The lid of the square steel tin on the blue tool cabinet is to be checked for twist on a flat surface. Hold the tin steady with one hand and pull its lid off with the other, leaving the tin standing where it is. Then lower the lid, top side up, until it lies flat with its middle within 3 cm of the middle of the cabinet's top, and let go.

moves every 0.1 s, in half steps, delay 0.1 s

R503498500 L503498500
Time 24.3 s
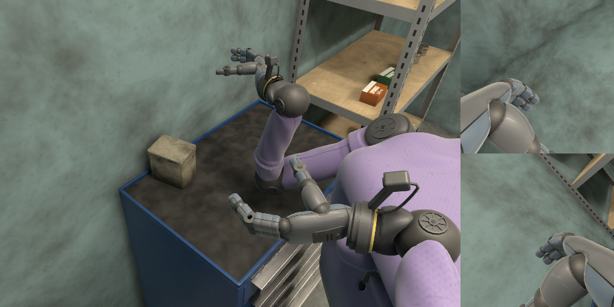C540 R503600448406506534534502594082t517489604i526592607m507592607e535671426 L518589339443495582579469552083t517511604i526408607m507408607e549600246

Rt500498499i500502499m500502499
Rt500492497i500508496m500508496
Rt500486492i500515491m500515491
Rt499484489i500518488m500516489
Rt498487489i500514489m500513489
Rm500508493
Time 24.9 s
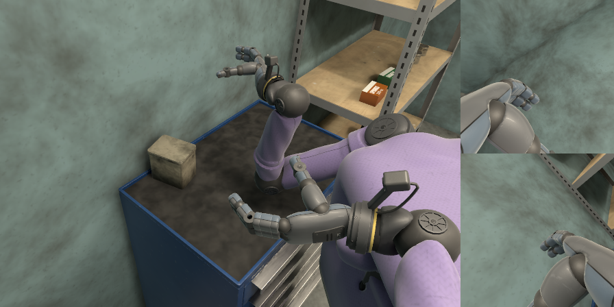C540 R503600448406506534534502594082t516472594i526610595m507610595e535671426 L518589339443495582579469552083t517511604i526408607m507408607e549600246

hold
Rt502498498i500501499m500501499
Rt502499499
Lt500502499i500498499m500498499
Lt500508497i500492496m500492496
Lt499514492i500485491m500485491
Lt499516489i500484488m500484489
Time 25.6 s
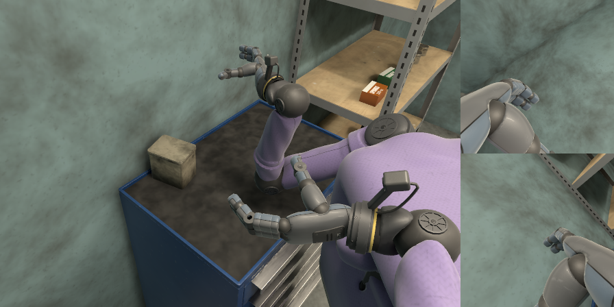C540 R503600448406506534534502594082t517469590i526613592m507613592e535671426 L518589339443495582579469552083t517515603i526403604m507403604e549600246

Lt499513489i500486489m500490492
Lm500492493
hold
Lt501502498
Ri500499501m500499501 Lt501500500i500501501m500501501
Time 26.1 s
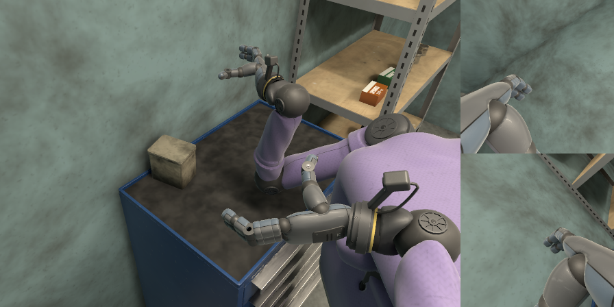C540 R503600448406506534534502594082t517469590i526613592m507613592e535671426 L518589339443495582579469552083t516531591i526387592m507387592e549600246

R497494500504498499500t500502501e501502492 Lt501497503i500505504m500505504
R486490498509494495500t500508506i500493504m500496502e501506482
R475486497517490489500t500503503i500497503m500497503e501504489 Lt500496503i500504503m500504503
R465482498524484486500t500508505i500492504m500496502e502500512 Lt500498501i500503501m500501500
R459480500527482486500t500519510i500483506m500492504e504498527 Lt500488507i500511504m500505502
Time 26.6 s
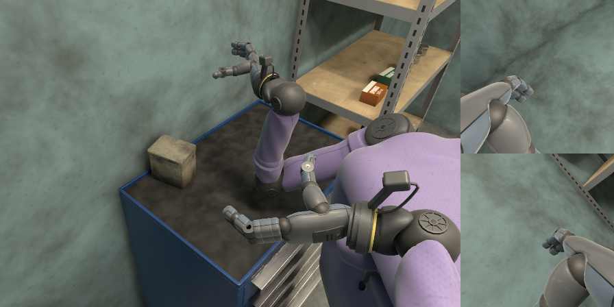C540 R497597447404509528527488596082t517474594i526608595m507608595e535671425 L518589339443495582579469552083t517527594i526392596m507392596e549600246

R458482498527482486500t500501501i500497502m500499501 Lt500498501i500502501m500501500
R462484497529480485500t500507503i500492503m500498501 Lt500490505i500510504m500505502
R463490496530480486500t500488493i500507497m500507497 Lt500505497i500497499m500497499
R465494498528480487500 Lt500498502i500503502m500500501
R466498496528480487500 Lt500506497i500495499m500495499
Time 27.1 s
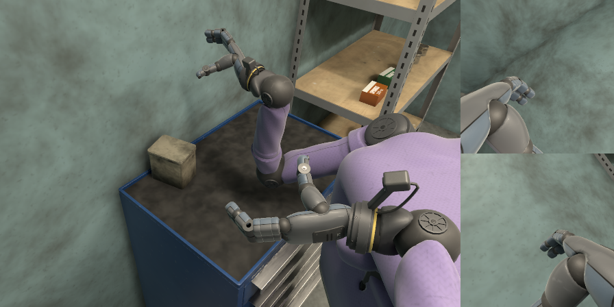C540 R486595446402517514506461592082t517476596i526606596m507606596e537671434 L518589339443495582579469552083t517522597i526396598m507396598e549600246

R469500497528480487500
R472504497530478489500
R475508497530478489500e527504550
R475512497530480489500
R476514496530480489500
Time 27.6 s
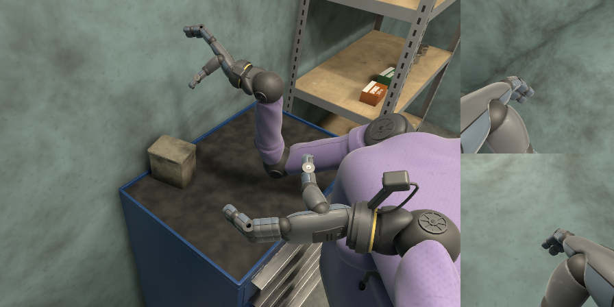C540 R477598445403526500484439577082t517472593i526608595m507608595e544672446 L518589339443495582579469552083t517526595i526393597m507393597e549600246

R478518495530480489500
R480518498528480490500
R480520498528478490500
R482522497530478489500
R485524497530480489500
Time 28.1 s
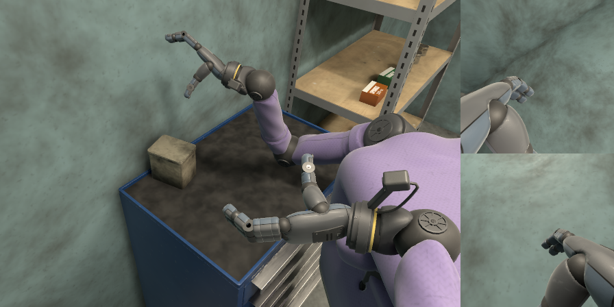C540 R471604444408537490464423553082t517472593i526608595m507608595e552671458 L518589339443495582579469552083t517526595i526393597m507393597e549600246

R486526496531480491500 L498508504496502501500
R486528496531480491500 L488522514490508500500
R487528497530480489500 L477542529482514499500
R487530497527478489500 L466558540474518500500
R487532497527478489500 L461570547472520500500
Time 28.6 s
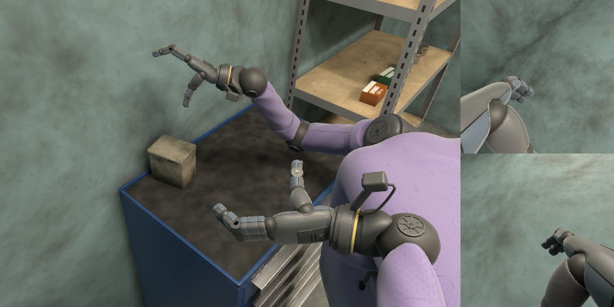C540 R467613444414550485448417522082t517472593i526608595m507608595e562665470 L513598345451506587584476549083t517526595i526393597m507393597e546604247

R490530498530480489500 L460572550472522500500
R490532498530478489500 L459572551470522501500e480522523
R493532498530478489500 L459570548470522501500e483514527
R494532499528478487500e520440535 L459570548470522501500
R494532499528478487500 L460570550470522498500
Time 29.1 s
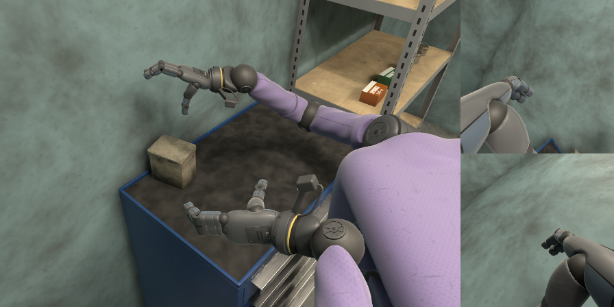C540 R464623444424563484438422489082t517472593i526608595m507608595e569653481 L501619359469531590593488536083t517526595i526393597m507393597e541609254

R494532499527478489500 L460570550474522500500
R494536499527478489500 L458574549477522500500
R496534501527478489500 L458574549481522502500
R498532501527478486500 L457576552488522504500
R498534501527476486500 L457578552493522503500
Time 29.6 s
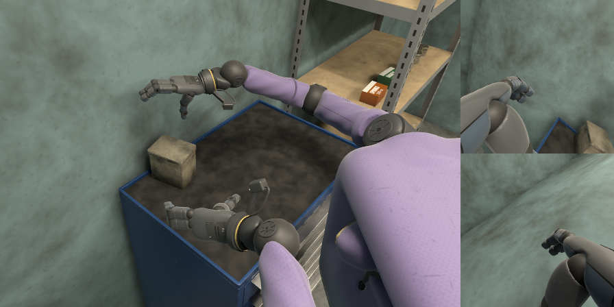C540 R462633445435575487435436458082t517472593i526608595m507608595e569644484 L490640374487548587598495517083t517526595i526393597m507393597e535616266

R498534501527476486500 L456576551494522505500e482536558
R500534503527474486500 L456578551494522505500
R501532504524474486500 L457578552495522504500
R502532506524476486500 L463578553498520504500
R502532506526476487500 L470580552502518506500
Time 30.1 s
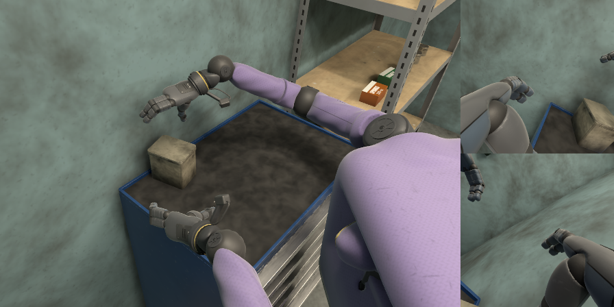C540 R462643447448585492441458431082t517472593i526608595m507608595e562645480 L478662389503553585600499497083t517526595i526393597m507393597e531626283

R502532506523474487500 L484576544509512505500
R502532506523474487500 L496568537515504506500e516618539
R503528507523476487500 L503554526517500505500e524618527
R503524507520476489500 L505542516513498503500e526590523
R504520505515480490500 L505522509508498504500e517550517
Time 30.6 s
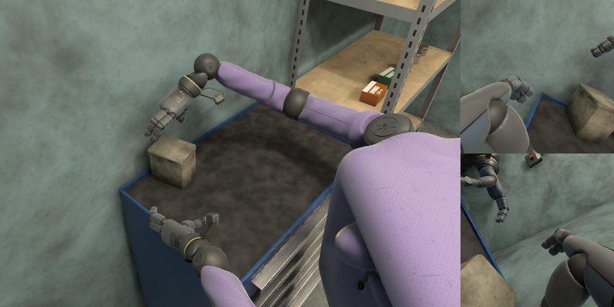C540 R462652450460592499456480412082t517472593i526608595m507608595e554644475 L476679398507544590600504491083t517526595i526393597m507393597e535651293

R503516503512486493500 L505508503e508520509
R503508500507492497500 Le502502506
hold
R504498499502500499500
hold
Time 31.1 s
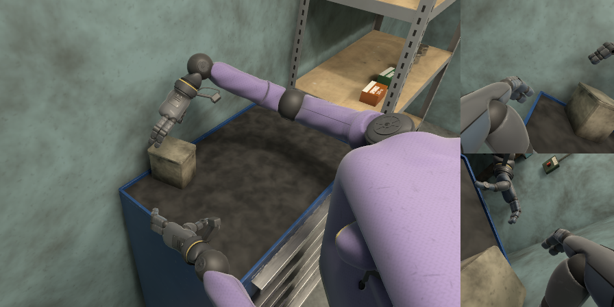C540 R463655450464593502462487408082t517472593i526608595m507608595e552643474 L477681399506542590600505491083t517526595i526393597m507393597e537654294

hold
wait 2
R505494496 L505492496
hold
L505494496
R503496497
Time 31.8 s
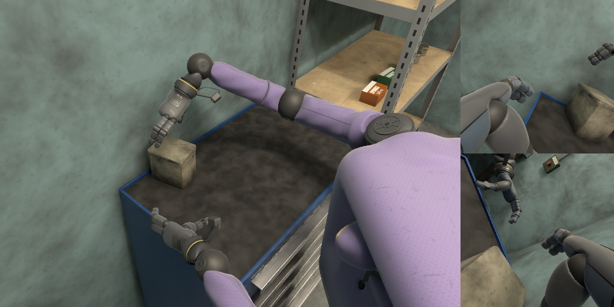C540 R463655450464593502462487408082t517472593i526608595m507608595e552643474 L477680399506542590600505492083t517526595i526393597m507393597e536654293

hold
hold
R509506498497500493500
R517522502491500482500
R519534505486502476500
R519540505487502474500
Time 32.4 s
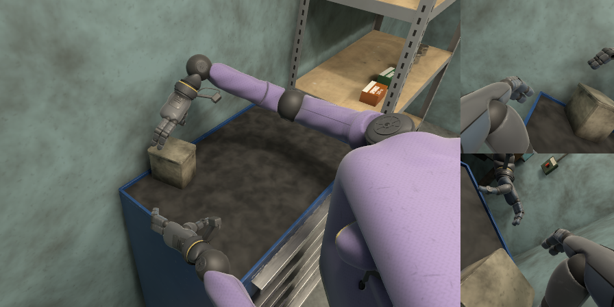C540 R465660451474597496460486410082t517472593i526608595m507608595e552644473 L477680399506542590600505492083t517526595i526393597m507393597e537654293

R514540502489500480500
R507544497494500489500i500500501m500500501
R503540495498500494500t500502502i500501500m500501500
R503532495t500506504i500496502m500498501
R503518495t500503503i500496503m500496503
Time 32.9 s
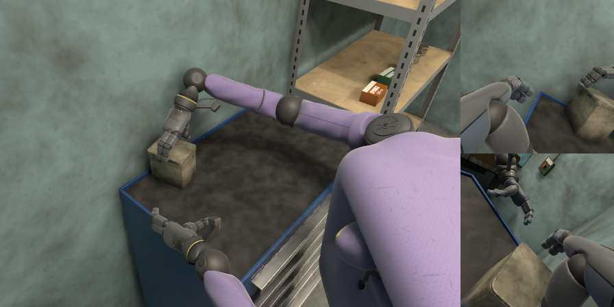C540 R467671451485598491458485410082t517474595i526608596m507608596e551648472 L477680399506542590600505492083t517526595i526393597m507393597e537654293

Rt500504502i500495502m500497501
Rt500507503i500493502m500497501
Rt500503501i500498501m500500499
Ri500499501m500501500
R502498499
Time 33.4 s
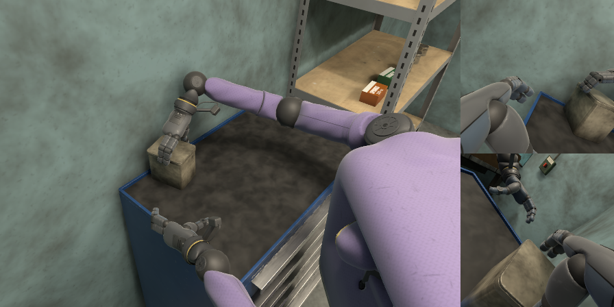C540 R467672451485598491458485410082t517479598i526604598m507604598e551648472 L477680399506542590600505492083t517526595i526393597m507393597e537654293

Rm500501500
Rt500501501i500498501
Rt500502501i500497501m500499500
Rt500503502i500496502m500499501
Rt500504502i500495502m500498501
Rt500505503i500494503m500498502
Rt500500501i500498503m500498503
Rt500499500
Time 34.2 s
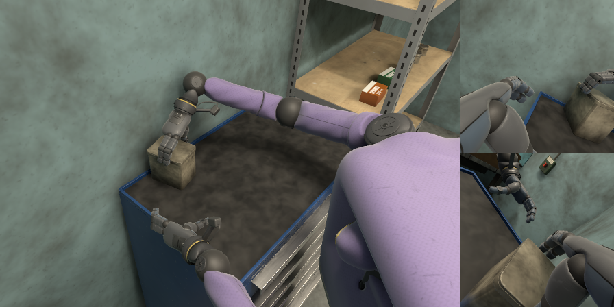C540 R467672451485598491458485410082t517484601i526600601m507600601e551648472 L477680399506542590600505492083t517526595i526393597m507393597e537654293

Rt500499500i500498502m500498502
Rt500501501i500495503m500495503
Rt500502501i500495503m500495503
Rt500503502i500495503m500495503
Ri500495502m500495502
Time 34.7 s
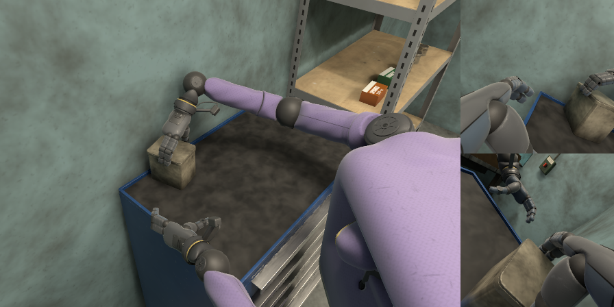C540 R467672451485598491458485410082t517484602i526595605m507595605e551648472 L477680399506542590600505492083t517526595i526393597m507393597e537654293

Rt500505502i500499500m500495501
Rt500506502i500497501m500499500
Rt500515504i500490502m500495501
Rt501523504i500483502m500491502
Rt501525504i500480502m500489502
Ri500479502m500489502
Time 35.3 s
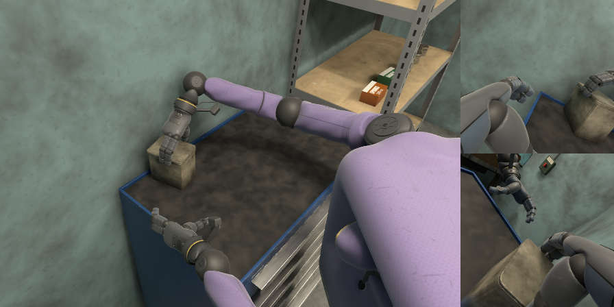C540 R467672451485598491458485410082t517492604i526593606m507593606e551648472 L477680399506542590600505492083t517526595i526393597m507393597e536654293

Rt500521503m500488502
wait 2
R505498493500504500500
R508498488500510500500
R510498484500518500500
R512496480501522502500
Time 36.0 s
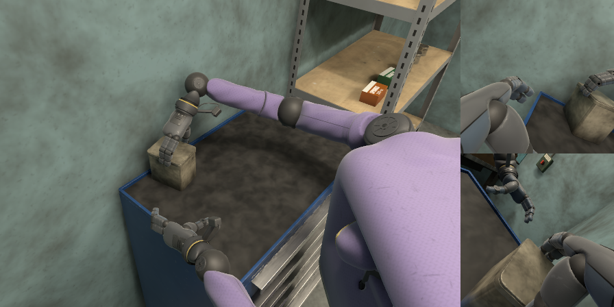C540 R468672449484598492452485414082t517491604i526593606m507593606e554649474 L477680399506542590600505492083t517526595i526393597m507393597e536654293

R514496476502528499500
R516496472502534499500
R516498469500536500500
R519498469500534500500
R519496469500534500500
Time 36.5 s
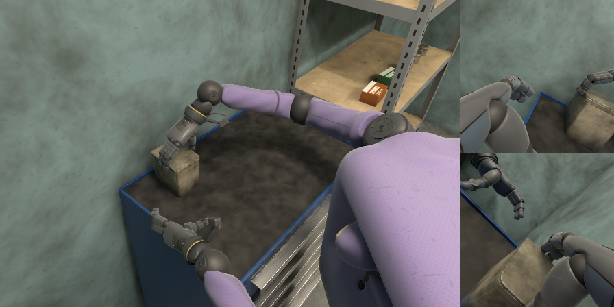C540 R471672443482598498429486432082t516491604i526593606m507593606e563649479 L477680399506542590600505492083t517526595i526393597m507393597e536654293

R516496469500536500500t500520503i500478502
R516498469500536500500
R516496469500536500500
R516496469499534498500
R516496469499536498500
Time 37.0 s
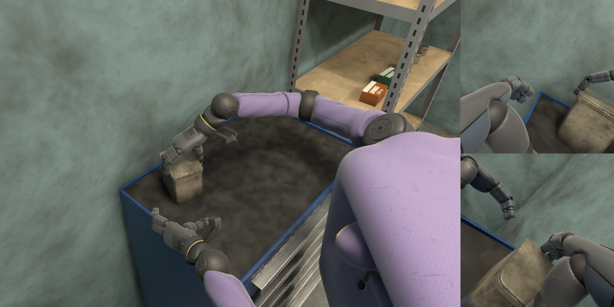C540 R475672435482598504410486458082t516491604i526593606m507593606e565648481 L477680399506542590600505492083t517526595i526393597m507393597e536654293

R516496469500536500500
R516496469500536500500
R515496470500534500500e476512483
R515496470500534500500
R516496469500536500500
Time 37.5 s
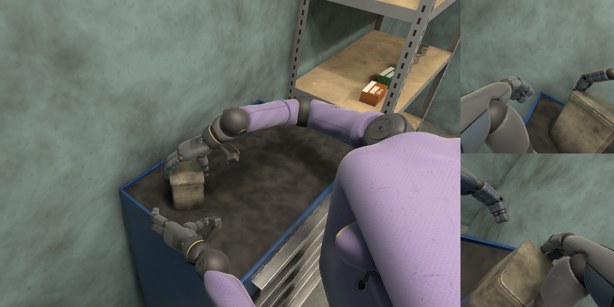C540 R479672428484598509402485489082t516491604i526593606m507593606e561652477 L477680399506542590600505492083t517526595i526393597m507393597e536654293

R516496469498536501500
R514494473498530501500
R511494478500524500500
R510496484502518499500
R508496488500514500500
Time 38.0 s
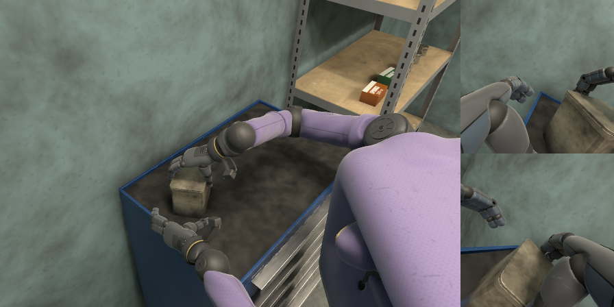C540 R481672422487598513402485515082t516491604i526593606m507593606e554656470 L477680399506542590600505492083t517526595i526393597m507393597e536654293

hold
R502496496500502500500
hold
R503496497
Rt501525503i500474502m500485503 L504498502
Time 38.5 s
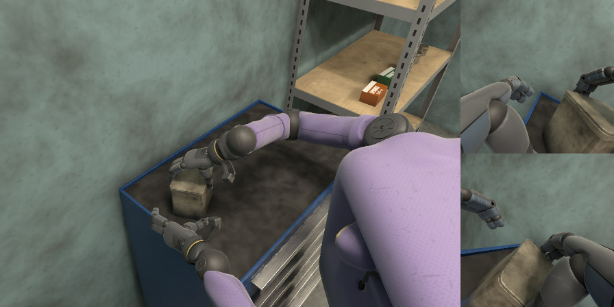C540 R482672421487598513403485518082t517491604i526593606m507593606e553657469 L477680399506542590600505492083t517526595i526393597m507393597e536654293

Rt501538501i500464499m500479502 L507504515502502499500
Rt501540500i500463499m500478502 L511510530e509510537
Rt501540500i500462499 L513512538500502500500e512514547
L513510541t500497502i500503502m500503502e512508550
L510508541500502500500t500495503i500506502m500504501e511500552
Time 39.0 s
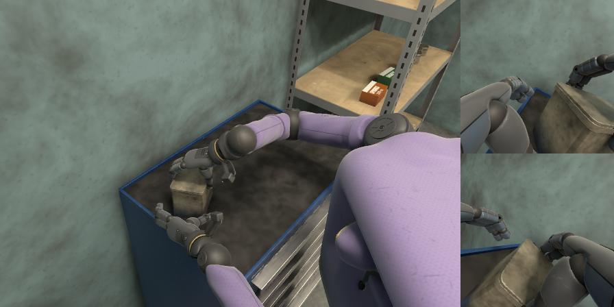C540 R482672421487598513403485518082t517494605i526592606m507592606e553657469 L479683407508542590599504490083t517525595i526393598m507393598e539656302

L509504539t500498501i500505503m500505503e511492552
L508502532t500497502i500505503m500505503
L506498523t500499502i500503503m500503503
L503498510i500504503m500504503
L504496502t500504498i500504503m500504503
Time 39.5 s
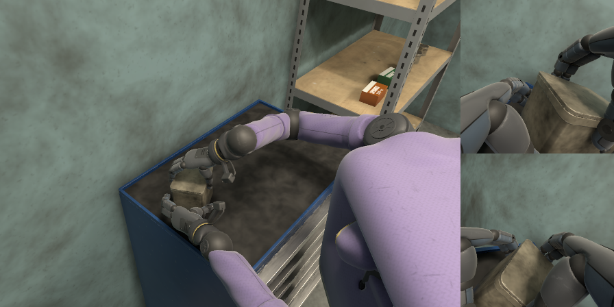C540 R482672421487598513403485518082t516493605i526593606m507593606e553657469 L479684415508542590599504489083t516522598i526400602m507400602e541655312

Li500505503m500505503
Lt501503497i500505503m500505503
R503496497 Li500505503m500505503
Li500505502m500505502
Li500505501m500505501
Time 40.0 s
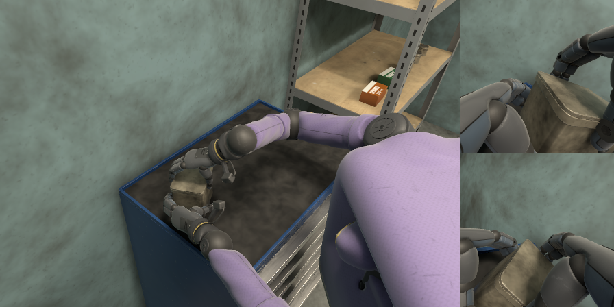C540 R482672421487598513403485518082t516494605i526593606m507593606e553657469 L480684415508542590599504489083t517526595i526408606m507408606e541655312

Li500505500m500505500
Li500501500m500505500
Rt502537500i500461498m500477502 Li500499500m500505500
Lt500487506i500511501m500505501
Lt501473511i500523500m500512501
Lt502460511i500534497m500518501
hold
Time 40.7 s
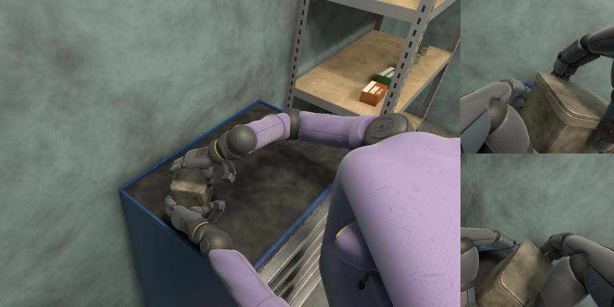C540 R482672421487598513403485518082t516493605i526593606m507593606e553657469 L480684415508542590599504489083t517517601i526414607m507414607e541655312

L506498498t502463506i500535495m500520500
Li500537494m500522499
L503496497
Lt502469503i500536496
R505496496 L502498499499498498500
R505492496 L502502499497498500500
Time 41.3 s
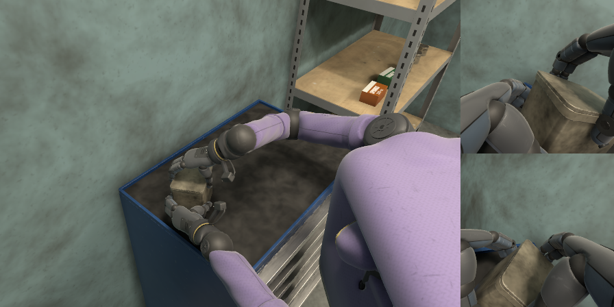C540 R482672421487598513403485518082t515494605i526593606m507593606e553657469 L480684415509541591599505488083t517511604i526412606m507412606e541655311

R505488496t505537500 L503504497494498499500
R503482495 L502508496t501471503i500538496m500525500
R503478495 L501510494493496498500
R503480495 L502510496
R502484499 Lt498472503m500526500
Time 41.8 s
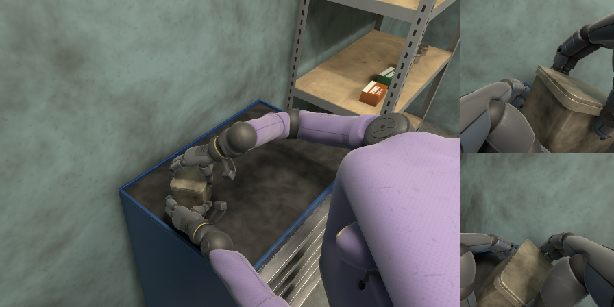C540 R482669421487598513403485518082t518494605i526593606m507593606e552656469 L480685415508544590599506488083t519511604i526411606m507411606e541655312

R502482499 L502510496
R502480499
R502478499 Lt497473503i500539496
R502476499
R502472499 L502508496t496474503
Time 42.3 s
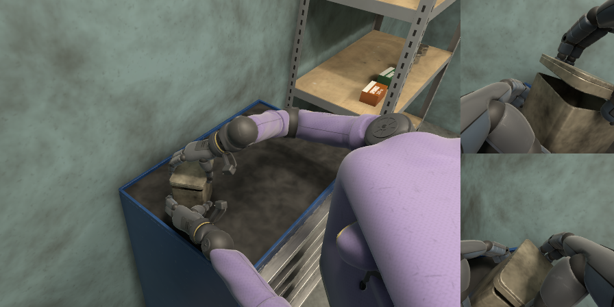C540 R482664421487598513403485518082t518495605i526593606m507593606e550654468 L480685415508544590599506488083t519511604i526411606m507411606e541655312

R502472499t500535500i500460498m500476502 L502506496499498496500
R502472499 L501504494
R503480497 L501502494
R502488499
Lt496474503i500540496m500527500
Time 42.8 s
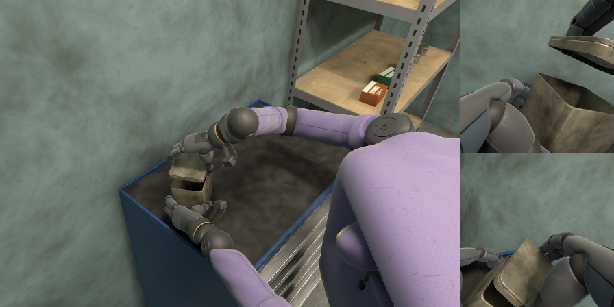C540 R482659421487598513403485518082t518495605i526592606m507592606e549652467 L480684415508543590599505489083t519511604i526411606m507411606e541655312

L503504495499500498500
hold
hold
R518498513500504497500t500536500 L503500495500498497500
R537500530500508497500 L503498495502498496500t499478503i500531499m500521501
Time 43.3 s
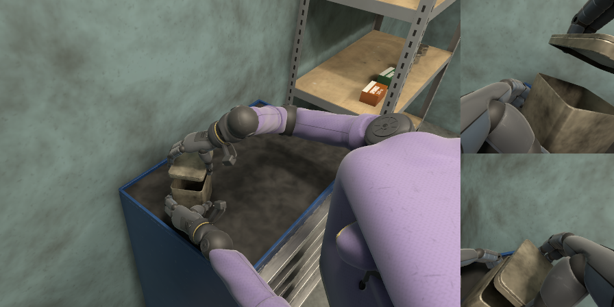C540 R482659421488598513403485518082t518494605i526592606m507592606e549652468 L480684415508543590599506488083t518511604i526411606m507411606e541655312

R557502549499514496500 Lt499493502i500510501m500507501
R573502562498518494500 Lt500501500i500499500m500499500
R578504568498518494500e579464563 Lt500503499i500498500m500498500
R578510568498518494500 Lt501503499i500496499m500496499
R573522565498518494500 Lt500508495i500485491m500486492
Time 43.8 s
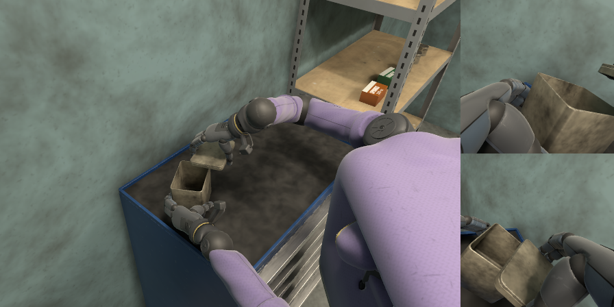C540 R499660437494599513406490532082t517493605i526593606m507593606e568645483 L480685415508542590599504489083t518516602i526408606m507408606e541655311

R566536557498516494500 Lt500516487i500479485m500483488
R560554552498514494500 Lt500514487i500484488m500487491
R556568547498514494500 Lt498505494i500494495m500495496
R552574545499514496500 L503494495t498499500i500500501
R549574545499512496500 L501494489t499498502
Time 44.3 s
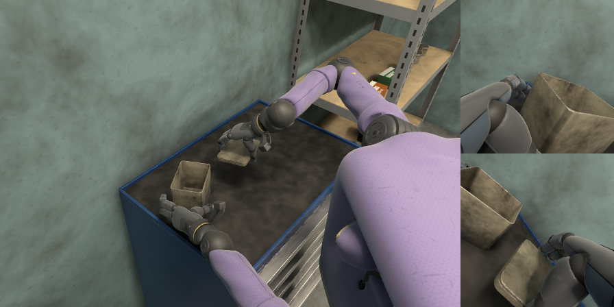C540 R515675452500599511411495545082t517494605i526593606m507593606e590618491 L480685415508542590599504489083t517530591i526390594m507390594e541655311

R540568534499510496500 L499492473501500502500t500498502i500501501m500501501
R529558523499508498500 L496488457
R516546510 L497480438
R507534502 L501470428
R503526497 L514454428
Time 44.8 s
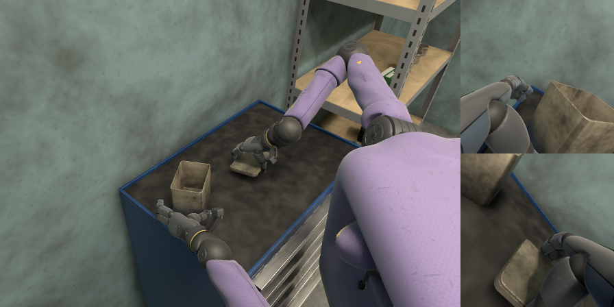C540 R523691459503599510414497551082t516494605i526592607m507592607e591615490 L478682405508542590599504489083t517528593i526391595m507391595e538657296

R502518499 L528442439
R503512500 L532442451
R503510500 L528450462e494480448
L521462472
L515474480
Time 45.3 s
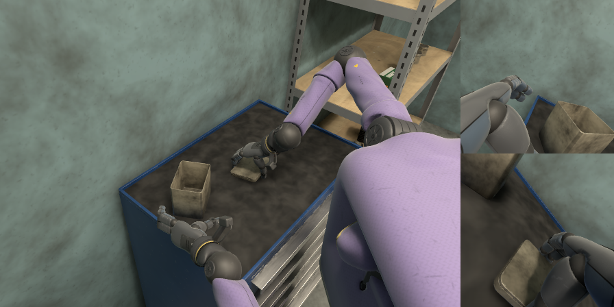C540 R523694459503599510414498551082t516493604i526592607m507592607e591617490 L484669391508542591599504489083t517528593i526391595m507391595e536654280

R503510500
L505494496
R504510499 L503498500
hold
hold
